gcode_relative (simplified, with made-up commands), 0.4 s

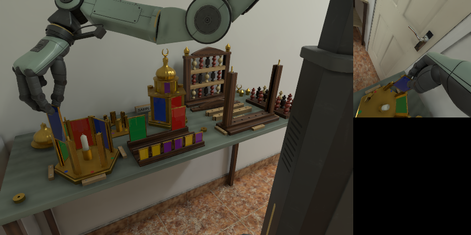R -9 660 220, -2 4 -100, -92 39 4, 0, tips 19 47 148, 30 65 149, 8 65 149, -13 52 67. Base. Camera -457 284 423, 89 12 -43, 13 -99 -1

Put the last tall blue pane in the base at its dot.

G91 G1 X-0.4 Y-0.6 Z-46.7
M100 (thumb) -1.5 -1.4 1.0
